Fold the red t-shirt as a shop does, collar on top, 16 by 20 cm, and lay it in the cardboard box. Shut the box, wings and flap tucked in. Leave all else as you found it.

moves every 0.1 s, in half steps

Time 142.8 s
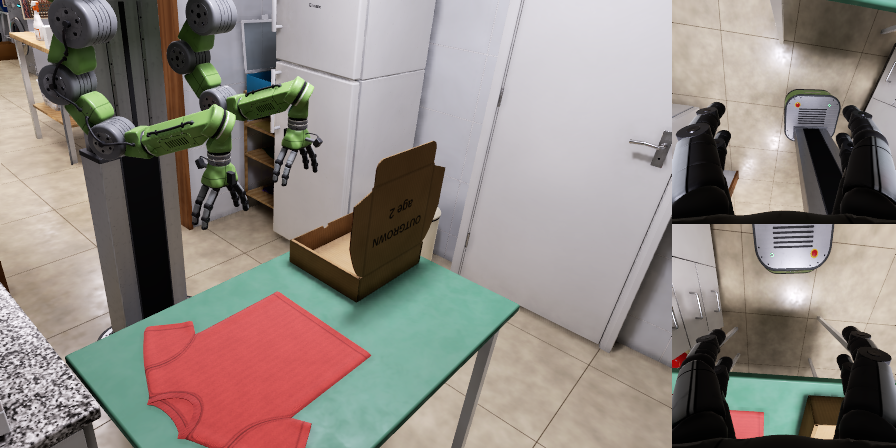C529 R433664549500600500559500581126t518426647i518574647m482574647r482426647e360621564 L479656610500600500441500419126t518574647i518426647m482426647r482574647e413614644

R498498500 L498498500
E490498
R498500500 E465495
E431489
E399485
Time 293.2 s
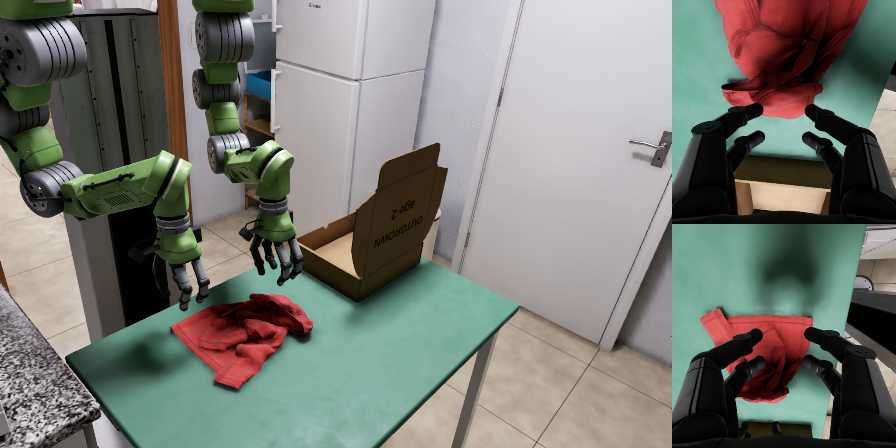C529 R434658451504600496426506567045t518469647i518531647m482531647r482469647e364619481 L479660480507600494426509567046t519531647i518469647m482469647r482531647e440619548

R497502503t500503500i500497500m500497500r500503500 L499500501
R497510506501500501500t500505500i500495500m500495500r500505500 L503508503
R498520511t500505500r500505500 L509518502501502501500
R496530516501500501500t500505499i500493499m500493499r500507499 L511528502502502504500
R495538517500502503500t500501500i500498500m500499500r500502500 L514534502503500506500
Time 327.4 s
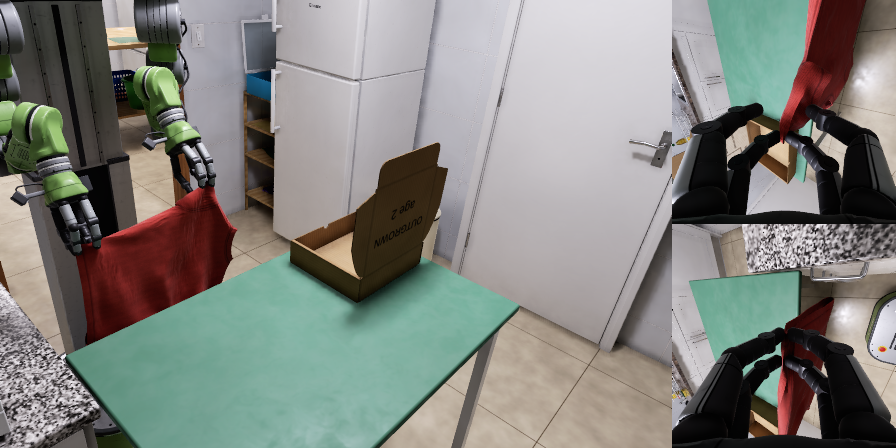C529 R383641464537586466436550558000t518495647i518511647m482508647r482491647e312624533 L430627515547580462442560555047t519531646i518469647m482491648r482509647e386621600

R504522498 L504522496502500504500
R506522497503500503500 L505522494502500504500
R506524497503500503500 L505524494499500504500
R506524497503500503500 L505524494499502504500
R506522497502500504500 L507524493500502503500
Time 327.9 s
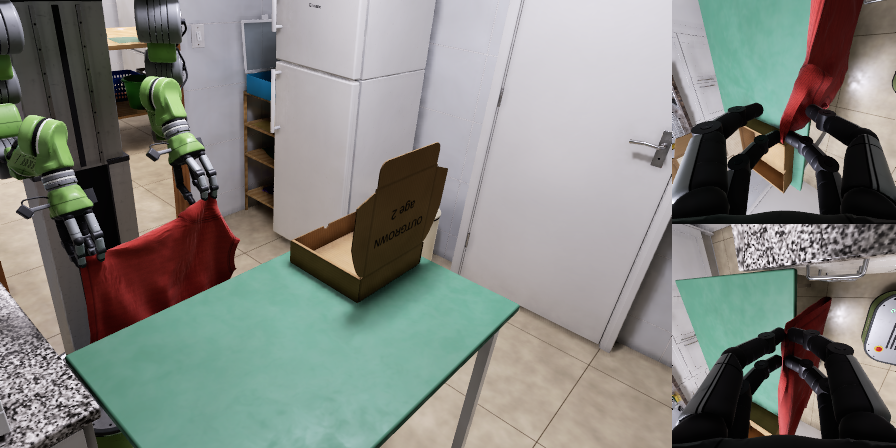C529 R385649463534589469435546560000t518495647i518511647m482508647r482491647e313625532 L432634513544582462440558556047t519531646i518469647m482491648r482509647e386622600

R506522497502500504500 L507524493502500504500
R506522497503500503500 L508526491502500504500
R507522495503500503500 L508526491500502503500
R505522494503500503500 L508528491500502503500
R505522494503500503500 L510526493499500504500
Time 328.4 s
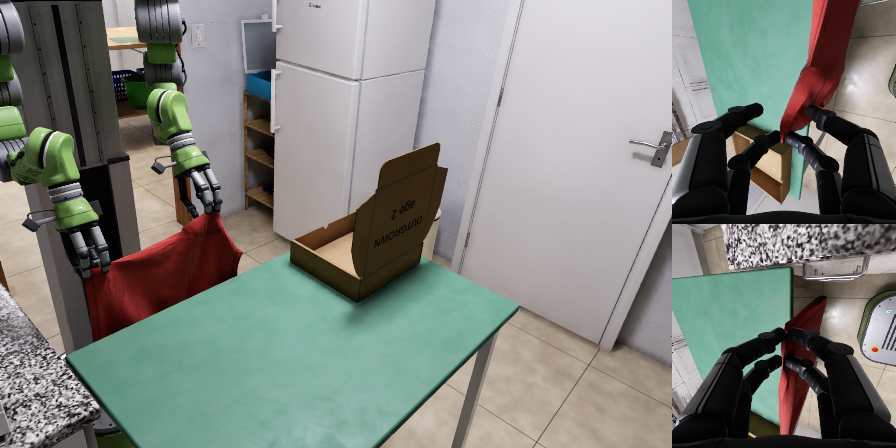C529 R386655461532590471433543561000t518495647i518511647m482508647r482491647e315626530 L434641510541584463439555557047t519531646i518469647m482491648r482509648e386623599

R507522495 L511528491
R508522494 L512530490
R510522493 L514528488
R510522493 L515530487
R511522491 L518530484
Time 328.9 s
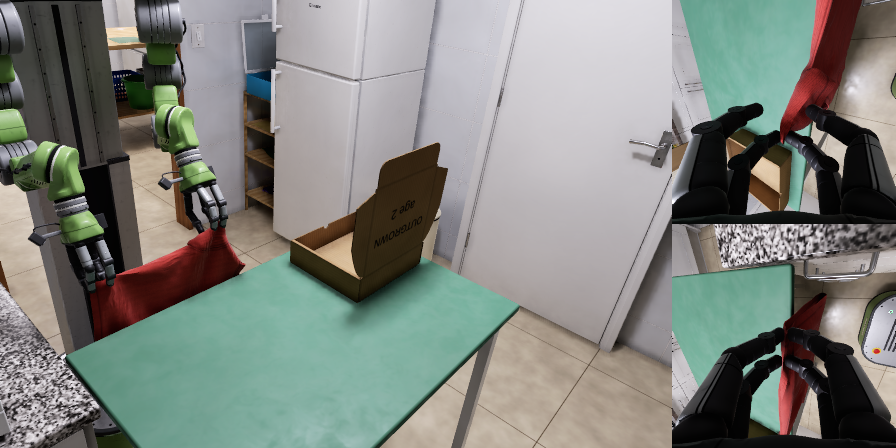C529 R389661459531591472433542561000t518495647i518511647m482508647r482491647e317627528 L438649506540584463438554557047t519531646i518469647m482491648r482509648e387625597

R511522491 L519532482
R511520488 L520532481
R511520488 L520530481
R514518488 L522528479
R515518489 L522528479
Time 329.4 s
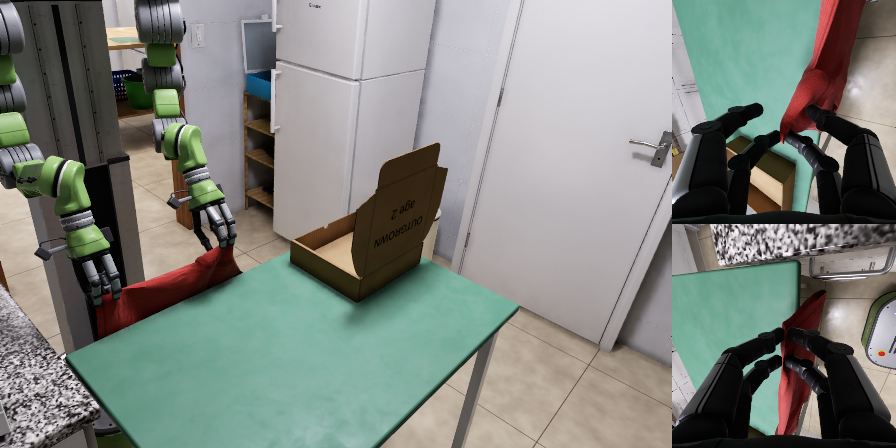C529 R393667456531591472433542561000t518495647i518511647m482508647r482491647e319628526 L444658500540584463438554557047t519531646i518469647m482491648r482509648e389626592

R514516488 L523526481
R514514488 L523526481
R514512488 L522522479
R515512487 L522520479
R515512487 L523516481
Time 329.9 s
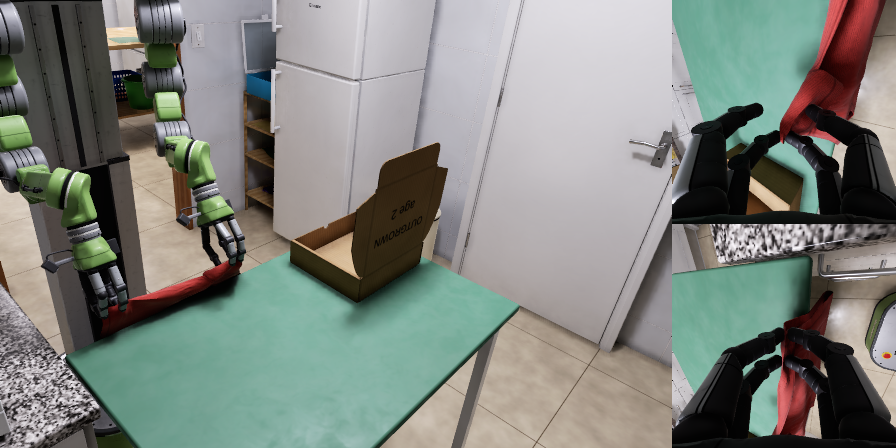C529 R397671452531591472433542561000t518495647i518511647m482508647r482491647e323629523 L451665494540584463438554557047t519531646i518469647m482491648r482509648e392626587

R515508487 L522516482
R515508487 L520514481
R516506485 L520514481
R515506487 L521512484
R516506485 L521510484
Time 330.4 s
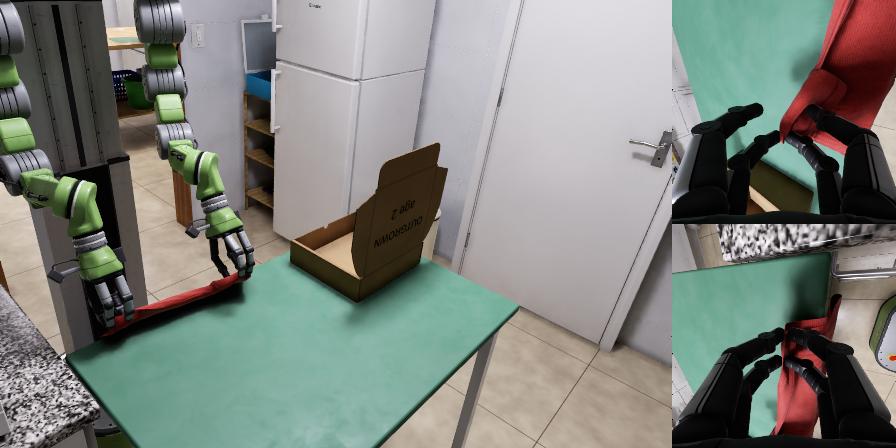C529 R401674448531591472433542561000t518495647i518511647m482508647r482491647e327629519 L457669489540584463438554557047t519531646i518469647m482491648r482509648e396626581

R518506487 L519510482
R518504487 L519510482
R516504485 L519508482
R516506485 L521508484
R516504485 L519508485
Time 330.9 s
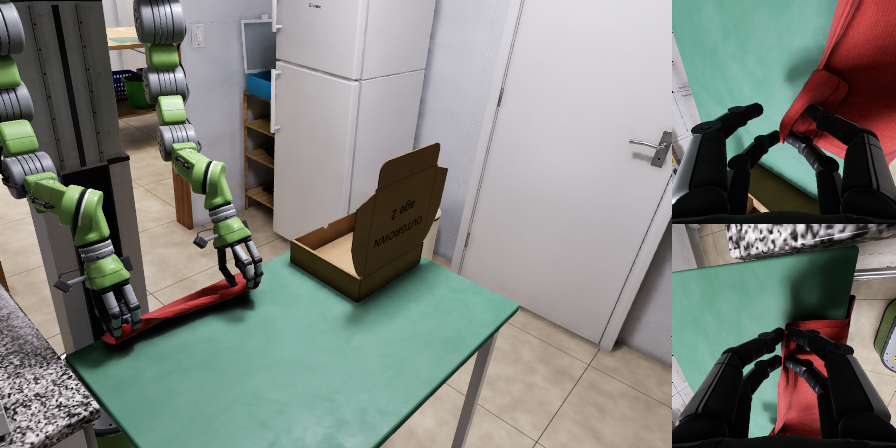C529 R406676443531591472433542561000t518495647i518511647m482508647r482491647e331628515 L462672484540584463438555557047t519531646i518469647m482491648r482509648e399624575

R516502485 L519506485
R516500485 L516504485
R515500487 L515504487
R514502488 L515504487
R514500488 L515502487
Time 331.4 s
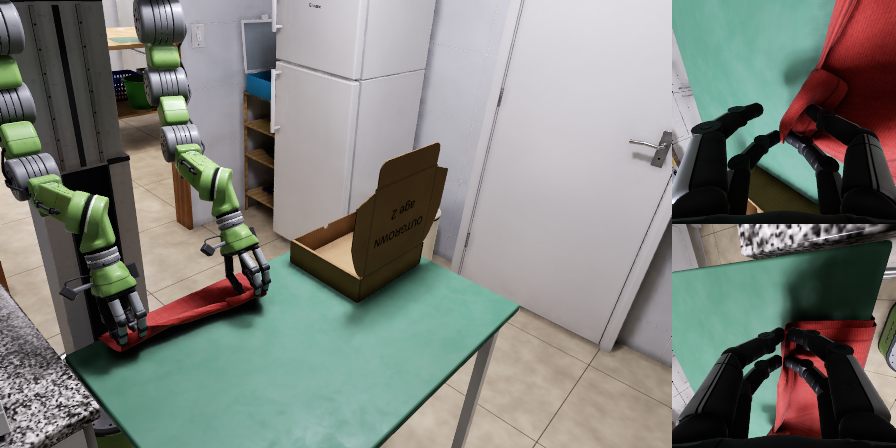C529 R411677439531591472433542561000t518495647i518511647m482508647r482491647e335627511 L467673480540584463438555557047t519531646i518469647m482491648r482509648e403623570

R514500488 L514502488
R514498488 L512502490
R511500491 L512500490
R510498493 L511500491
R506498497 L507500495
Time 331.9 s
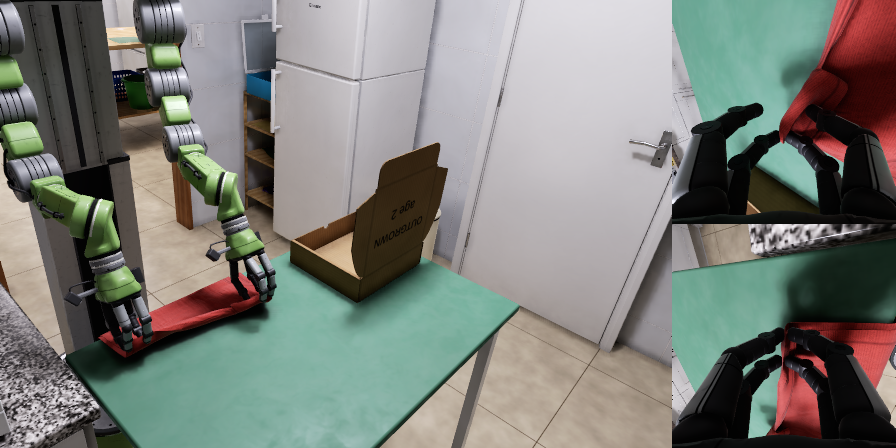C529 R414677436531591472433542561000t518495647i518511647m482508647r482491647e339626507 L470674476540584463438555557047t519531646i518469647m482491648r482509648e405621566

hold
hold
hold
hold
hold
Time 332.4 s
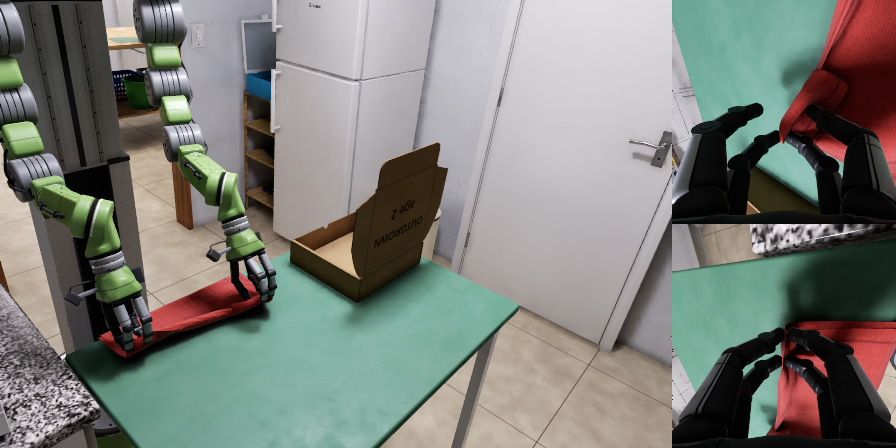C529 R414677436531591472433542561000t518495647i518511647m482508647r482491647e339626507 L471674476540584463438555556047t519531646i518469647m482491648r482509648e406621566

hold
hold
hold
hold
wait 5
B501500500
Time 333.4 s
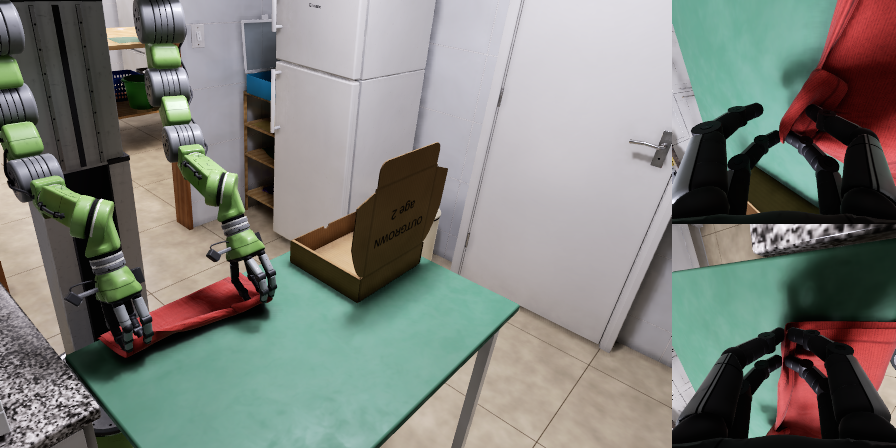C529 R414677436531591472433542561000t518495647i518511647m482508647r482491647e339626507 L471674476540584463438555557047t519531646i518469647m482491648r482509648e406621566

B505500500
B513500500
B522500500
B530500500
B536500500
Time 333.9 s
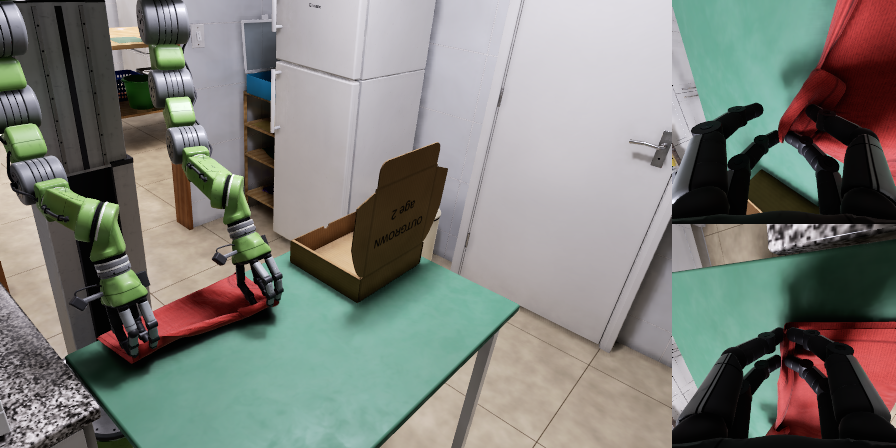C529 R420676431531590471433543561000t518495647i518511647m482508647r482491647e345626501 L476674471540584463438555556047t519531646i518469647m482491648r482509648e412621560

B542500500
B547500501
B551500501
B552500500
B553500500
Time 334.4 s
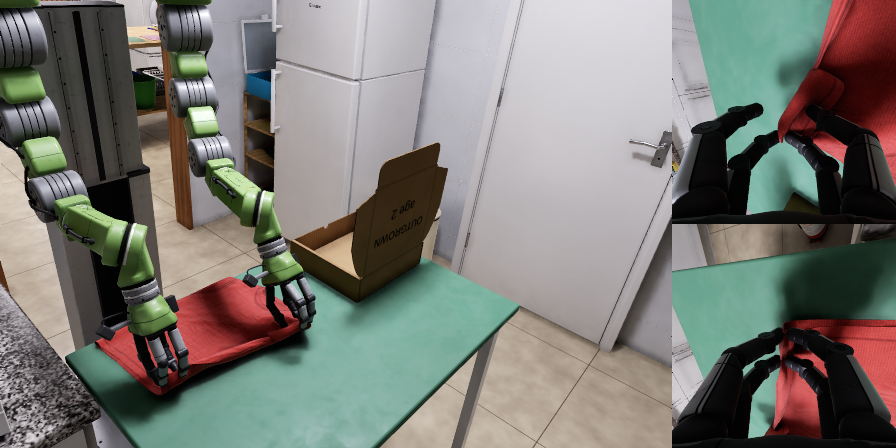C529 R437677415531591472433542561000t518495647i518511647m482508647r482491647e364626484 L493674456540584463438555556047t519531646i518469647m482491648r482509648e430621543

B553500500
B552500500
B549500500
B544500500
B538500500
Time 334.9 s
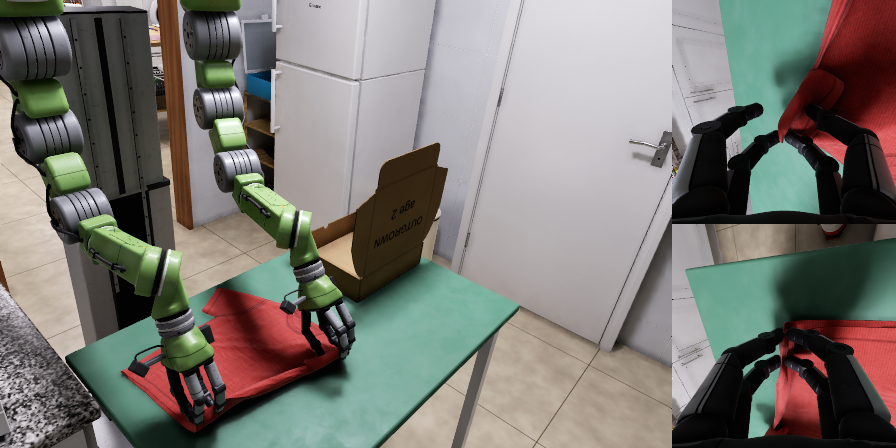C529 R459677395531591472433542561000t518495647i518511647m482508647r482491647e383626467 L515675435540584463438555556047t519531646i518469647m482491648r482509648e450621526

B532500500
B525500501
B517500501
B509500500
hold
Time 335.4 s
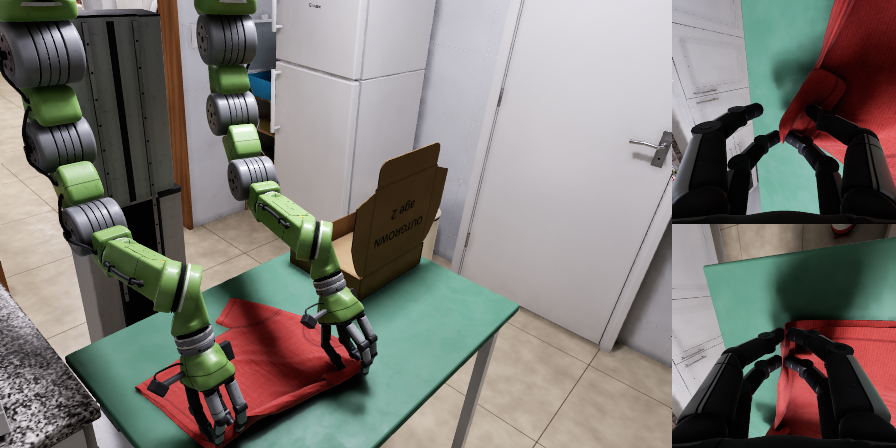C529 R468677387531591472433542561000t518495647i518511647m482508647r482491647e392626459 L524675428540584463438554556047t519531646i518469647m482491648r482509648e459621518

hold
hold
hold
hold
hold
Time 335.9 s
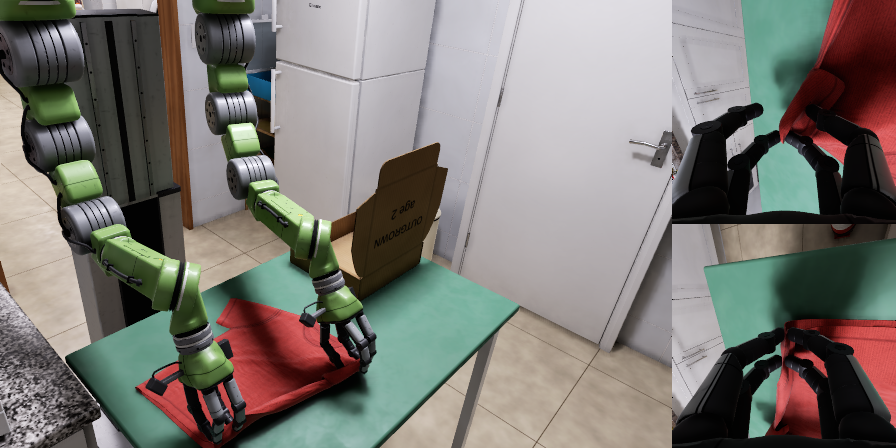C529 R467676388531591472433542561000t518495647i518511647m482508647r482491647e392626458 L524674428540584463438555556047t519531646i518469647m482491648r482509648e459621518

hold
hold
hold
R500500500501500501500 L501500501
R506504497503500503500 L506506497501500501500
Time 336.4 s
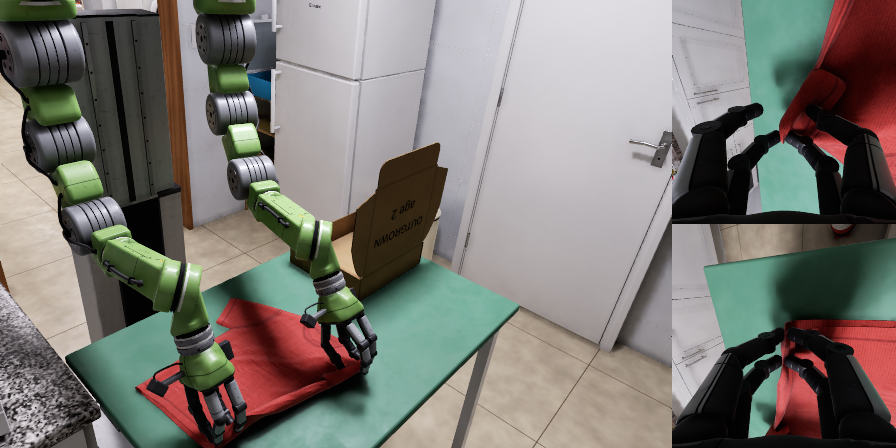C529 R468677387531591472433542561000t518495647i518511647m482508647r482491647e393626458 L524674428540584463438555556047t519531646i518469647m482491648r482509648e459621517

R508508494504500504500 L510510493
R510510493506500505500 L512510490501500501500
R510508493505500507500 L512512490503500503500
R510508493503500506500 L511510491503500503500
R508508494504502504500 L511508491
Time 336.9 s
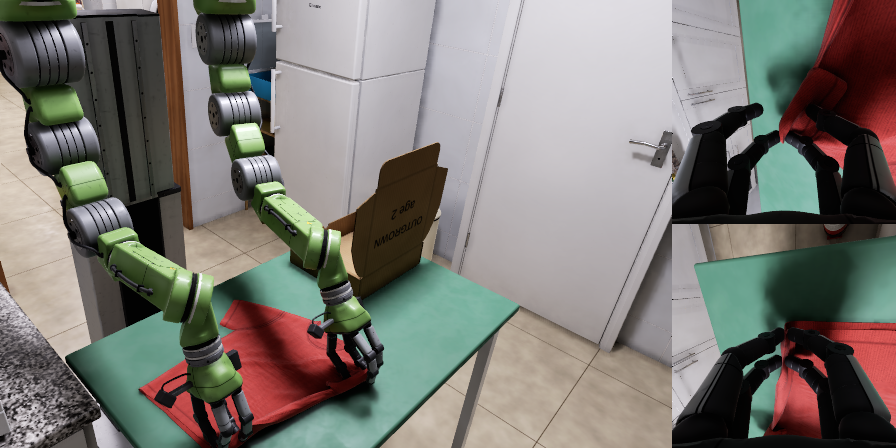C529 R470680385526593476431536563000t518495647i518511647m482508647r482491647e397623454 L527678425538585465437552558047t519531646i518469647m482491648r482509648e462618513

R507508493504502504500 L510510493501500501500
R505506494504500504500 L508508494503502503500
R507506495504500504500 L508506494
hold
hold
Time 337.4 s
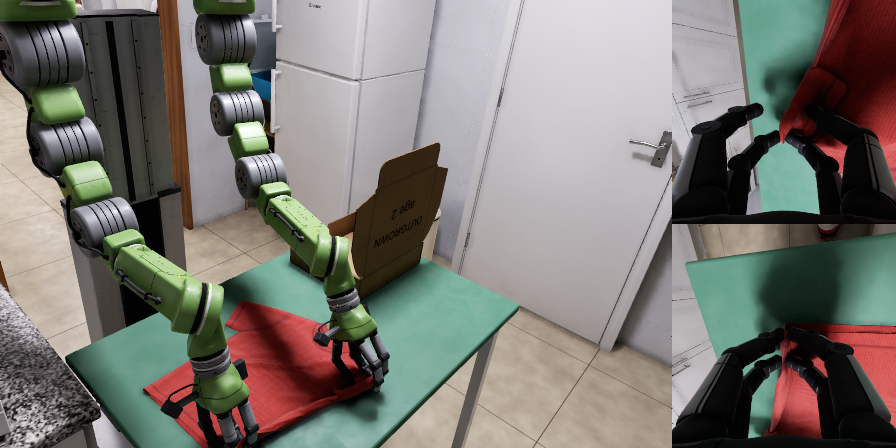C529 R472682383523595479430531565000t518495647i518511647m482508647r482491647e402621450 L530680423537586466437550559046t519531646i518469647m482491648r482509648e465616509

hold
hold
R500498500t500518491m500475487r500525487 L501500501t500495501i500506500m500489499r500511499
R503498497t500509494i500483492m500484491r500517491 L503498500t500500501i500500499m500473498r500528498
R504496496499500501500t500494498i500499498m500501497r500500497 L506496497500498500500t500502501i500499500m500468497r500532497
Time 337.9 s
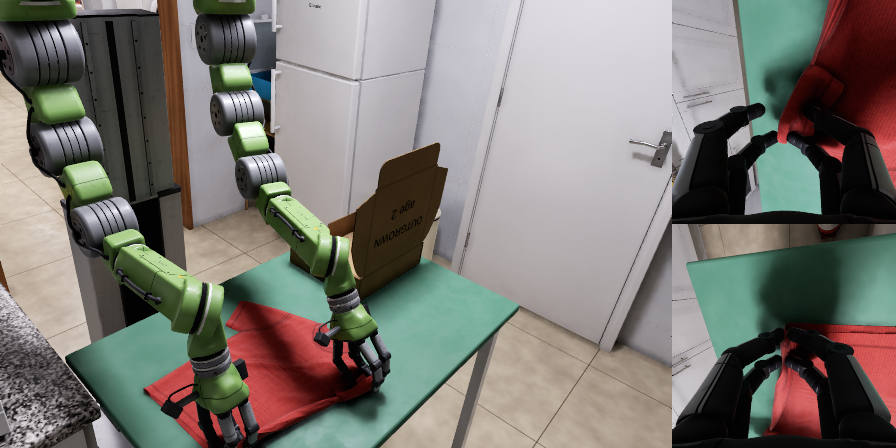C529 R472682383523595479430531565000t518495647i518511647m482508647r482491647e402621449 L530680423537587466437550559040t519528647i518471647m482483647r482517647e465616509

R506496497t500483499i500511499m500513499r500488499 L506496497t500505500m500481499r500519499
R506494497t500482500i500514501m500516500r500485500 L506496497m500496500r500504500
R506494497t500486501i500514501m500515501r500485501 L504496498t500503499i500499500m500504501
R504494496t500495501i500506501m500507501r500493501 L504496498r500497502
R503496497500498500500r500498500 Lr500498501
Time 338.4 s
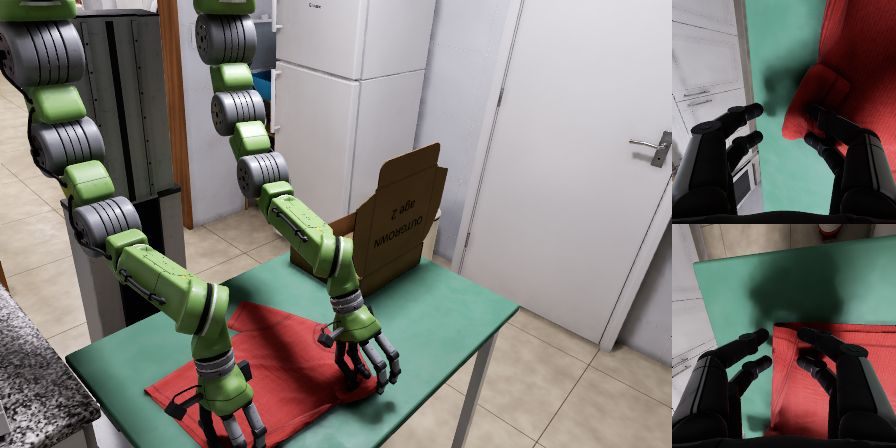C529 R474681382522595479430531565030t518476647i518523646m482523646r482477647e403620448 L531679422537587466436550558048t519533646i518469647m482466646r482533646e467614507

R501498499t500501500m500499500 L501498499i500502500
Rm500499500r500501500 L500498500t500494499i500509498m500508498r500493498
Lt500489499i500515497m500514497r500486497
Lt500488498i500515496m500515496r500485496
Lt500493499i500509498m500509498r500491498
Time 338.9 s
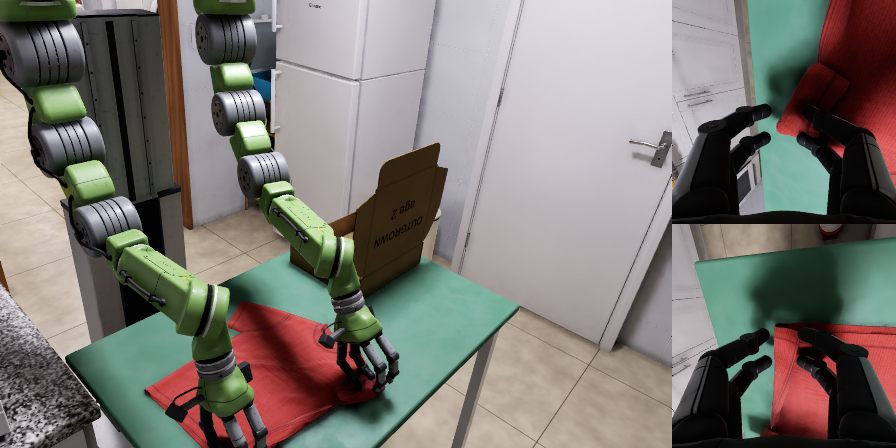C529 R474681381523595479430531564030t518477647i518523647m482523647r482477647e404619448 L532679421537587466436550558028t519524645i518481644m482479644r482521644e467614507

Lt500496500i500503500m500503500r500497500
Lt500510502i500484503m500486503r500514503
hold
R500494503500502500500t500495500i500505500m500505500r500495500 L499494501t500507501i500489502m500490502r500509502
R500484503t500492500i500508500m500508500r500492500 L497484503501502501500t500502501i500495501m500496501r500504501
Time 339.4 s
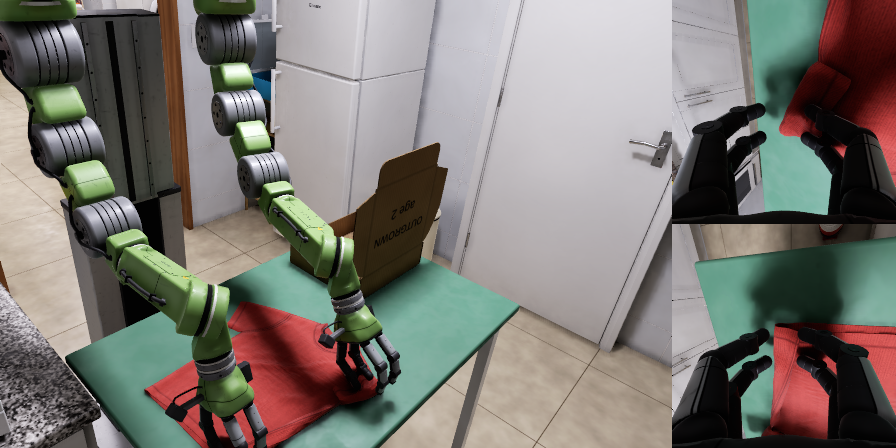C529 R474681381523595479430531564031t518477647i518523647m482523647r482477647e404619448 L532679421537587466436550558043t519530646i518471646m482471646r482529646e467614507

R499474501500504500500i500507500 L497476503501504501500
R497470503501504499500 L500470503503504500500t500501500
R499468504503504500500 L499468501503504500500
R497468503503504500500 L496466502503504500500
R497466503503506500500 L496466502503504500500
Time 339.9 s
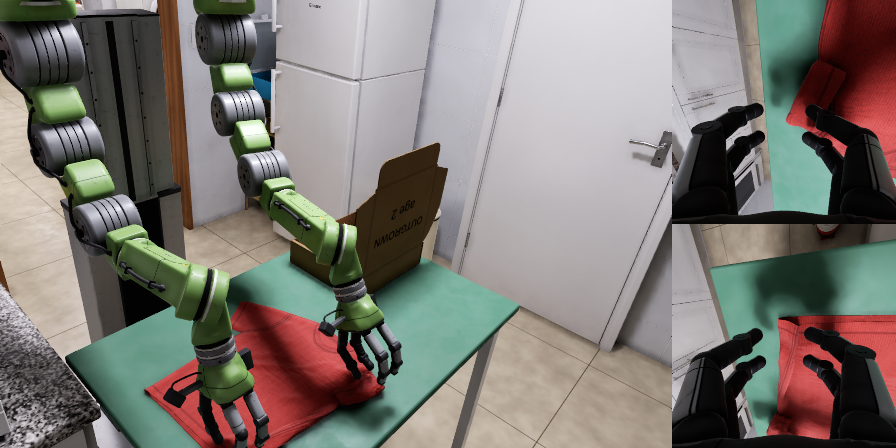C529 R474673381522595479432530567046t518469647i518531647m482531647r482469647e404618447 L531672421536587467438549562046t519531647i518469647m482469647r482531647e467613507

R497468503503506500500 L496468502503506500500
R500468503501508499500 L496470502504508498500
R499474504501510499500 L494476503506510500500
R496478507504514498500 L493478502506514500500
R495480509506522497500 L493480502508520500500
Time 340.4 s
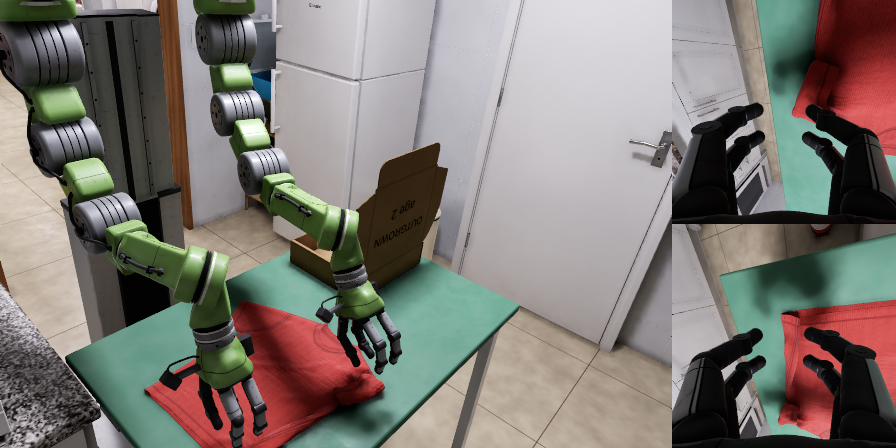C529 R474666382521596480439529574046t518469647i518531647m482531647r482469647e404617447 L530665421533589468444546569046t519531647i518469647m482469647r482531647e467612507

R493482510507526495500 L492482500510526498500
R492482514507528495500 L490482502511530500500
R491482519507530495500 L489484503511530500500
R490482523507530495500 L486484503511530500500
R485484527507530495500 L483484503511530500500
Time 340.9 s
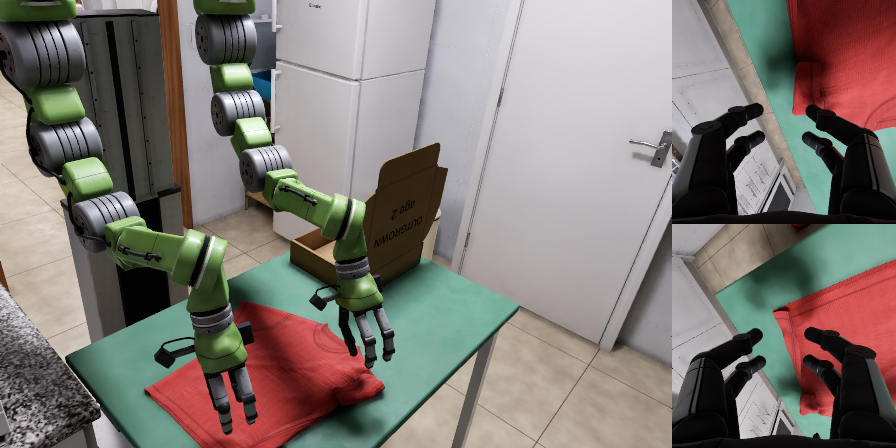C529 R472662386520596480462526589046t518469647i518531647m482531647r482469647e403618449 L527661421526592469465539585046t519531647i518469647m482469647r482531647e469609505

R483484533507532495500 L482484505511532500500
R480484536507532495500 L479486505511532500500
R480484539507530495500 L479486505511532500500
R478486542508530494500 L476486505511530500500
R476486546508532494500 L476486505513530498500
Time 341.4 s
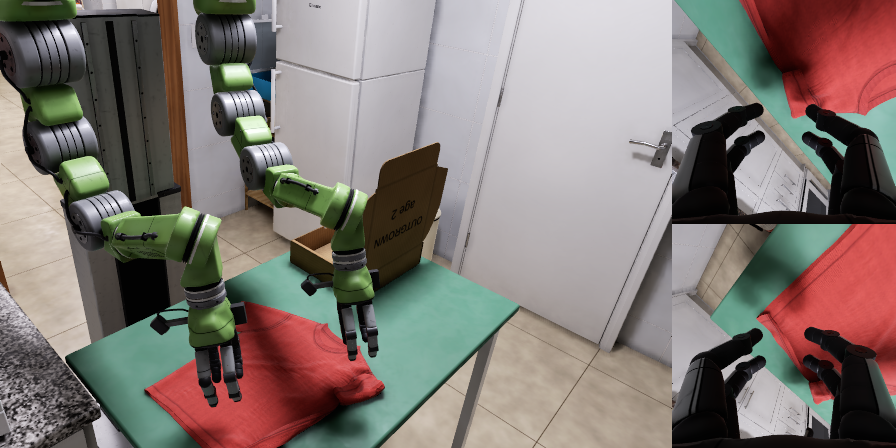C529 R467658395520596480490522597046t518469647i518531647m482531647r482469647e398620455 L522657422518594472492530595046t519531647i518469647m482469647r482531647e469607504

R474488549507532495500 L473488505513532498500
R474488552507530495500 L470488505511532500500
R471490555507530495500 L469490507511530500500
R471490558507530495500 L469490507511530500500
R470492559508530497500 L469492507511530500500
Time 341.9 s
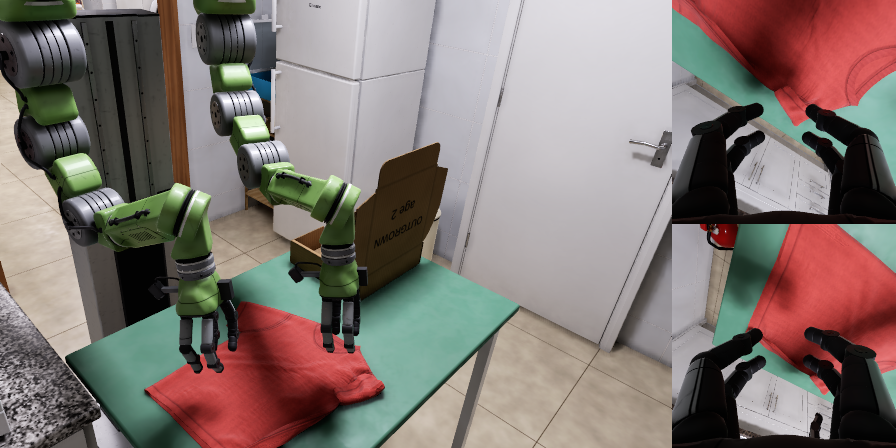C529 R460655409519596481519516597046t518469647i518531647m482531647r482469647e390623464 L514655423512597478520519596046t519531647i518469647m482469647r482531647e467606503

R468494561508528497500 L469492507511528500500
R468494561507526495500 L469492507511528500500
R467494562507526495500 L468494506510528498500
R467496562507526495500 L469494507508526500500
R468496561506526497500 L469494507508524500500
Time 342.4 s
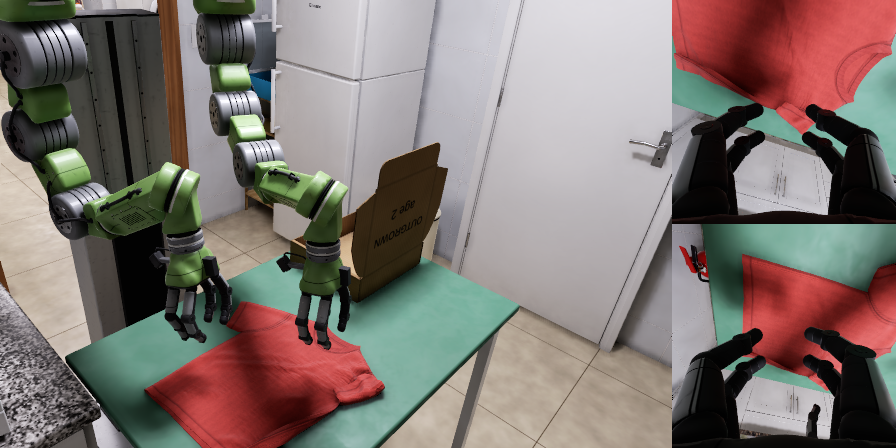C529 R451653425518597482544508589046t518469647i518531647m482531647r482469647e380626473 L506653425508599485544510589046t519531647i518469647m482469647r482531647e465605502

R470498559506524497500 L469496507508522500500
R471498558506522497500 L469498507508522500500
R472498556506520497500 L470496505508522500500
R474498552506518497500 L473496505508520500500
R475500548506518497500 L475498507508518500500
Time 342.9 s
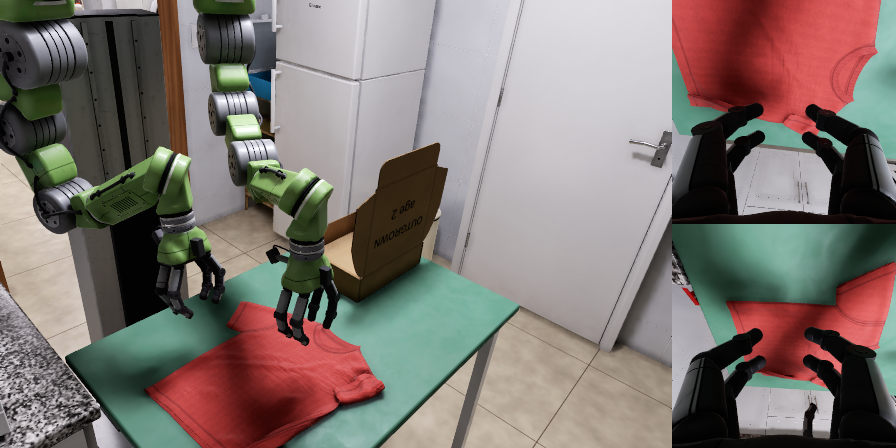C529 R445653439518597482560504580046t518469647i518531647m482531647r482469647e369626479 L499653426507599490560504580046t519531647i518469647m482469647r482531647e462604501

R478500545506516497500 L476500505506516500500
R483500536504512498500 L482500505503512500500
R489500520 L492498503
hold
hold
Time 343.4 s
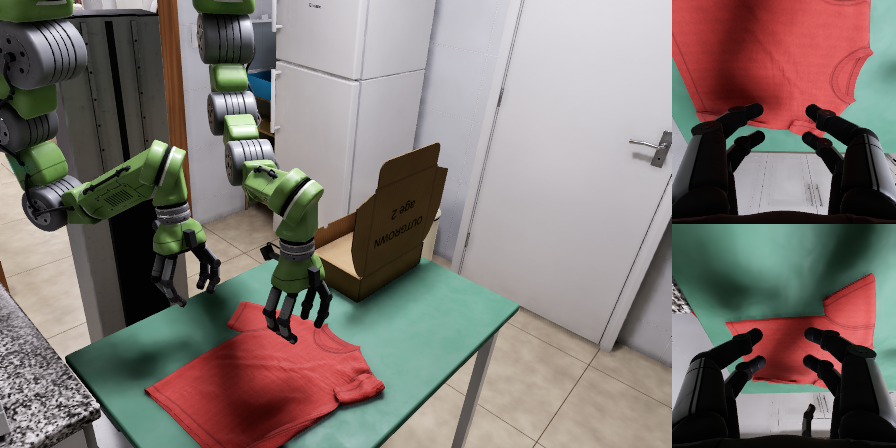C529 R440653447518597483568500573046t518469647i518531647m482531647r482469647e364626480 L495653427506600493568501573046t519531647i518469647m482469647r482531647e461605501

hold
hold
R513504501 L502504491
R525512499501500501500 L505512480500500497500
R535518497503500503500 L509518470498500496500
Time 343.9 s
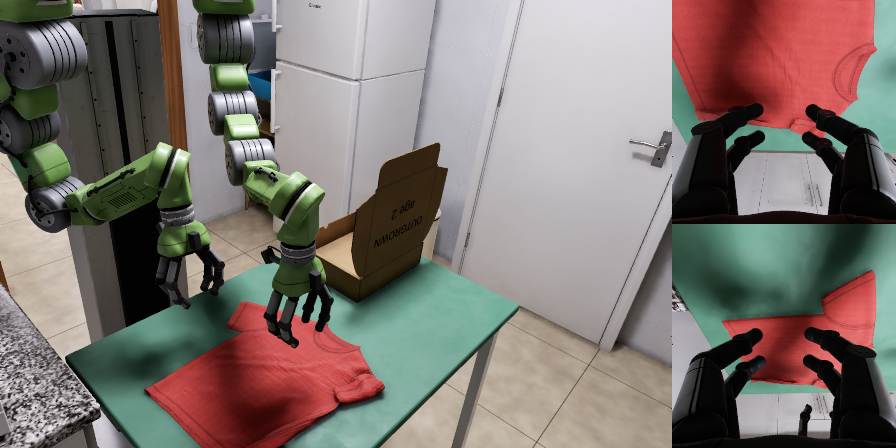C529 R443654446517597484568500573046t518469647i518531647m482531647r482469647e367627479 L495654425507600494568500573046t519531647i518469647m482469647r482531647e461604499

R541522497503500503500 L511522467496500496500
R542524498503500503500 L511526467496500496500
R540528498 L510532468496500496500
R537532499501498501500 L509534470496500496500
R535536500503498503500 L506536473496500496500
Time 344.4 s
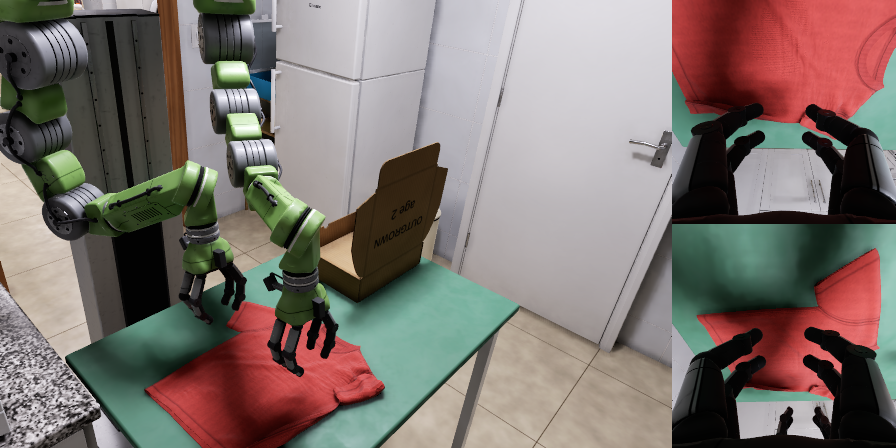C529 R454662445514598486568500574046t518469647i518531647m482531647r482469647e376629476 L499662415510599491568500574046t519531647i518469647m482469647r482531647e463601492

R530538500503500503500 L506538476494500495500
R525540499503500503500 L506540481494500495500
R520542499 L505542486
R516542501503500500500 L504542490497500497500
R513542501 L502540491
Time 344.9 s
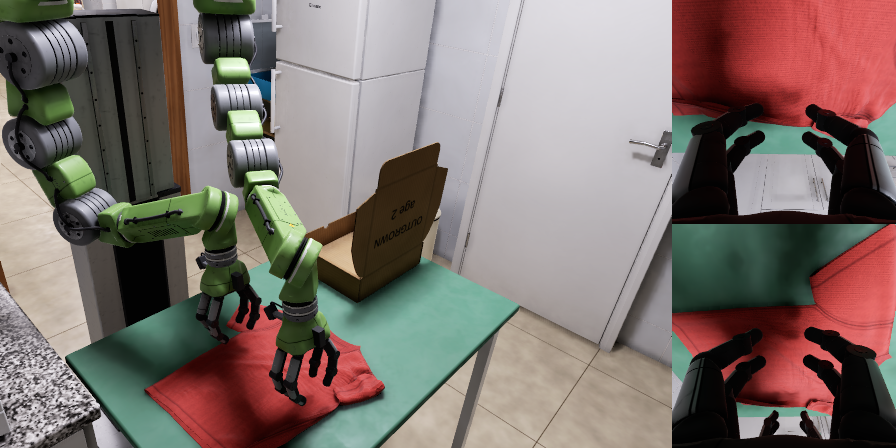C529 R460673445512599489568500574046t518469647i518531647m482531647r482469647e382630474 L501673410513598489568500574046t519531647i518469647m482469647r482531647e464599488

R508540500 L501538496
R504536501500500500500 L500534497499500499500
R503530503 L500528500
R501518501 L500514500499500499500
R499506501500500500500 L500504503
